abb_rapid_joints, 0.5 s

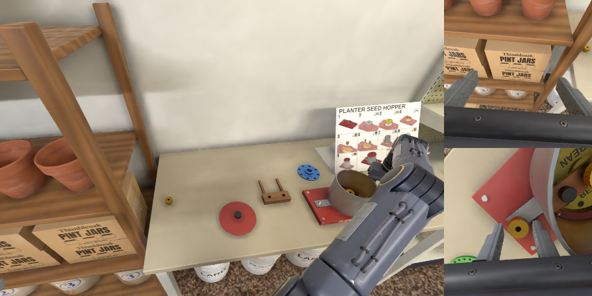R joints 74 46 13 39 -17 77 -14, 254 -780 922, 0 0 -100, 78 62 0, 40. L joints 33 -31 -9 130 41 44 91, 329 341 1137, 80 -17 -57, -23 -97 -4, 110. Torso joints 525. Base. Camera 49 -37 1549, 70 -31 -64, -41 -91 0
T_ROB_R: MoveAbsJ [74.1,46.0,12.8,39.3,-17.5,76.9,-14.1], vmax, fine, tool0;
T_ROB_R: g_MoveTo 39.9;
T_ROB_L: MoveAbsJ [33.4,-31.1,-9.0,130.2,41.1,43.5,91.1], vmax, fine, tool0;
T_ROB_L: g_MoveTo 110.0;
Set_torso [524.7];
Set_base [0.0,0.0,0.0];

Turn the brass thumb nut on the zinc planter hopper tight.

T_ROB_R: MoveAbsJ [76.6,46.9,20.4,38.8,-23.7,78.0,-73.1], vmax, fine, tool0;
Set_base [-0.2,0.2,0.0];
